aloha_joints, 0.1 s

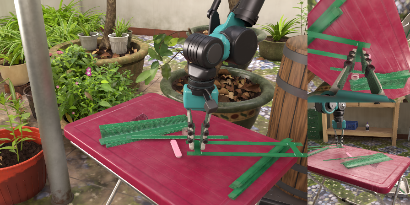R joints -59 61 149 0 90 -52, 573 554 564, 0 0 -100, 94 35 0, 15. Camera 403 1238 1005, 36 -83 -42, -92 -40 -1
[-1.022, 1.058, 2.593, 0.000, 1.567, -0.910, 0.13]

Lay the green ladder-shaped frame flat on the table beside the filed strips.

[-1.036, 1.075, 2.569, 0.001, 1.568, -1.063, 0.10]
